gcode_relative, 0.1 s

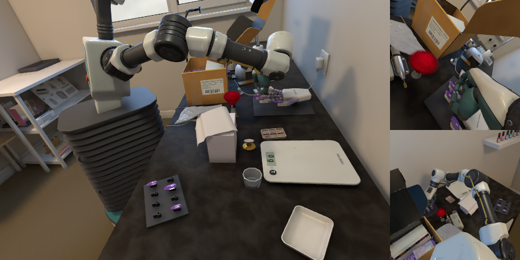R 523 -491 832, 9 2 -100, 31 95 4, 0, tips 18 35 106, 18 56 108, 7 44 65, -10 42 58, -21 41 52. Base. Camera -16 -1055 1195, 32 77 -55, 87 -47 -16

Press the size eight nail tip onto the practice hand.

G91 G1 X10.7 Y7.6 Z0.6 A0.3 B0.8 C-2.1 S0.0
